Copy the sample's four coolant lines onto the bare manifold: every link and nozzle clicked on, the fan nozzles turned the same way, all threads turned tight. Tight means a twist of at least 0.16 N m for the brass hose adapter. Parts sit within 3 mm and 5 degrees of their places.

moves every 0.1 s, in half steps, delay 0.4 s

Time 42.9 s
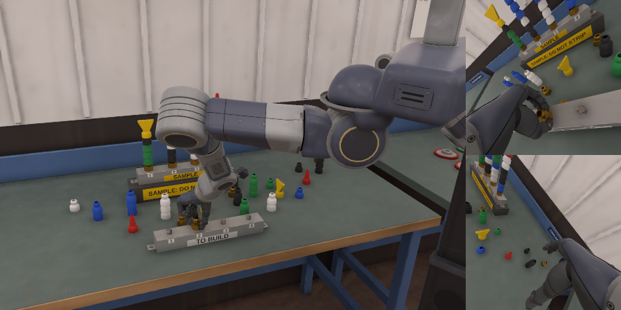C524 R596611594500600500426500568096t515488623i524605624m506606625r490540566l479539560e671601542 L475662502500600501549501413020t517472624i523438625m505436624r490460559l479460553e476554425

L498498504501604502500e493558505
L497498502500604500500i499507498r500498499e494580509
Re498500501 L497498502500604500500e501588533
L497500502498604501500e512576565
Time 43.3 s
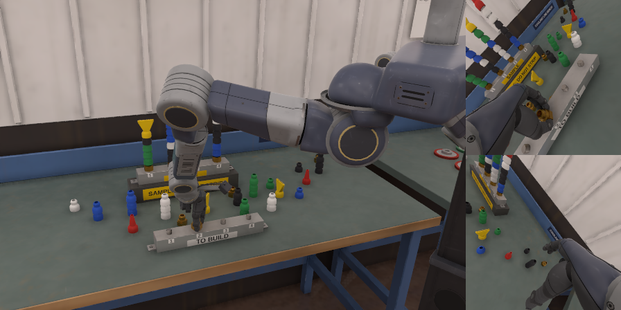C524 R596611594500600500426500568096t515488623i524605624m506606625r490540566l479539560e671601542 L475662502501600502471502404020t517473624i523439625m506436624r490459557l478459551e476551430

L498500504498602501500
L499498506500600500500e533548602
L501498504500582500500
L503498505500558500500t496479493
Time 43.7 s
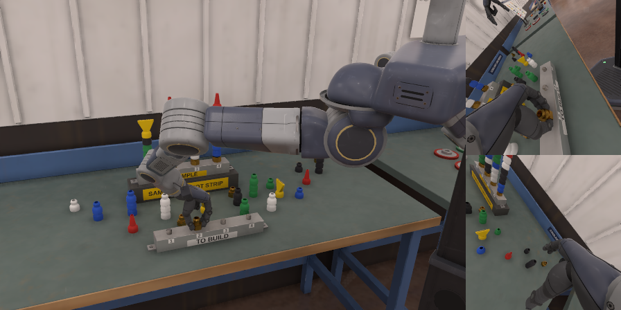C524 R596611594500600500426500568096t515488623i524605624m506606625r490540566l479539560e671602542 L475662501502600501411502454020t517472624i524438625m506436625r490457556l478459551e477568436

L503498505501532502500
hold
hold
hold
